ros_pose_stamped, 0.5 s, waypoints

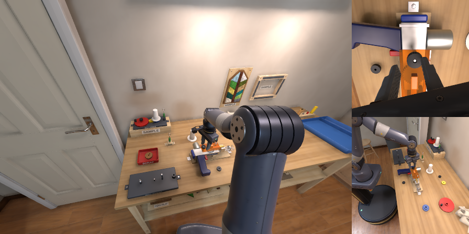R 516 57 946, 0 0 -100, 81 59 0, 36. Base. Camera 28 166 1501, 80 11 -59, 14 -99 0
pose: {position: {x: 0.5158, y: 0.0570, z: 0.9462}, orientation: {x: 0.455, y: 0.891, z: -0.001, w: 0.002}}
gripper: {position: 0.0360}
base: {forward: 0.0000, left: 0.0000, turn_left: 0.000}

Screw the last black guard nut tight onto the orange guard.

pose: {position: {x: 0.4582, y: -0.0173, z: 0.9356}, orientation: {x: 0.106, y: 0.994, z: 0.003, w: 0.000}}
base: {forward: -0.0002, left: -0.0004, turn_left: 0.000}
